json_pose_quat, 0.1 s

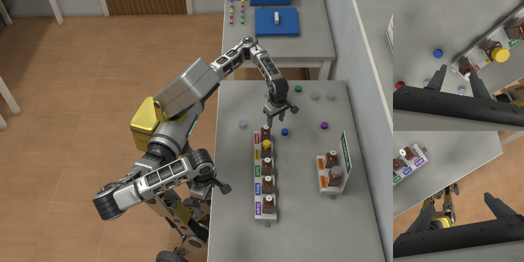R 281 -290 325, 0 0 -100, 0 -100 0, 110. L 381 267 142, 0 -1 -100, -58 -81 1, 52. Base. Camera 588 -893 1469, -30 58 -76, 92 37 -8
{"right": {"position": [0.281, -0.290, 0.325], "rotation": [0.001, -1.000, 0.000, 0.000], "gripper": 0.110}, "left": {"position": [0.381, 0.267, 0.142], "rotation": [0.003, 0.952, -0.306, 0.000], "gripper": 0.052}, "base": [0.000, 0.000, 0.000]}

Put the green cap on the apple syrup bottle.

{"right": {"position": [0.281, -0.290, 0.326]}, "left": {"position": [0.386, 0.325, 0.129], "rotation": [-0.002, 0.982, -0.187, -0.001]}}
